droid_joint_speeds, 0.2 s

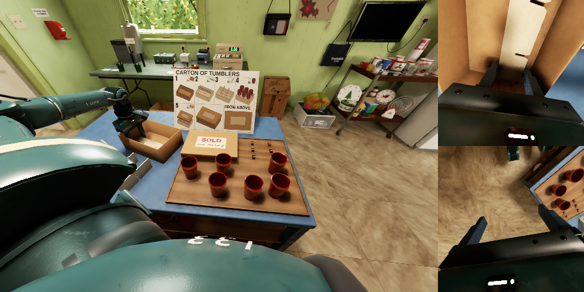R joints 121 48 -79 105 -58 115 -114, 360 -209 357, 0 0 -100, 0 100 0, 110. L joints 82 95 -96 76 -86 77 -98, 313 656 35, 0 0 -100, -98 -19 0, 51. Torso joints 336. Base. Head 35 42. Camera 98 48 470, 61 42 -67, 57 -82 0

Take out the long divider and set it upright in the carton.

[0.00, 0.00, 0.00, 0.00, 0.00, 0.00, 0.00, 0.00, 0.09, 0.06, 0.21, 0.05, -0.09, 0.29, 0.01, 0.56, 0.000, 0.000, 0.000, 0.00, 0.00, 0.00]
